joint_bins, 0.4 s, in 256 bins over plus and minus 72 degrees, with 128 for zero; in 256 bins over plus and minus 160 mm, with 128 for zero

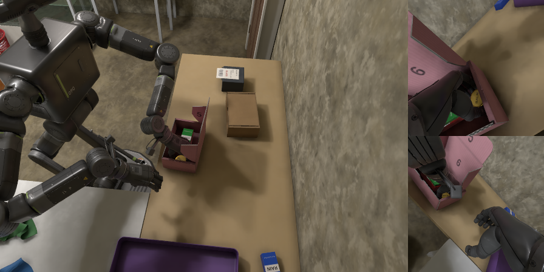R joints 49 65 -55 125 56 -63 31, 421 -226 137, 0 0 -100, 90 43 0, 59, tips 15 10 125, 21 84 126, 4 84 125, -13 84 122, -27 86 109. L joints 74 10 -102 90 34 -78 99, 479 -35 21, 0 0 -100, -100 -10 0, 41, tips 15 -17 125, 21 -73 126, 4 -72 126, -12 -66 122, -27 -68 109. Torso joints 320. Base. Camera 743 -601 1053, -16 56 -81, 96 29 1

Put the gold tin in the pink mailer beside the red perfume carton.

122 126 131 127 131 136 142 123 128 136 127 128 123 128 128 125 128 128 126 128 128 126 128 128 128 128 128 128 128 128 117 128 138 129 128 122 129 128 124 129 128 126 128 128 126 128 128 128 128 128
